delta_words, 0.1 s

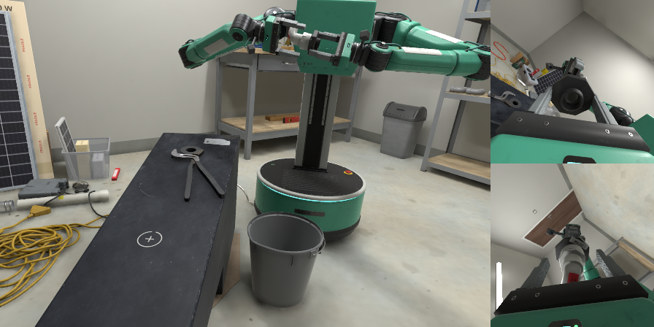R 181 -42 1167, 96 16 -25, -1 85 53, 94. L 236 -37 1157, -96 -16 25, 28 -70 66, 76. Camera 874, 2 33 94, 100 -6 0

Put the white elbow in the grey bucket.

R right 3 tipaway 25 cw 4 tipright 7 L up 1 tipaway 7 cw 1 tipright 2 close 9
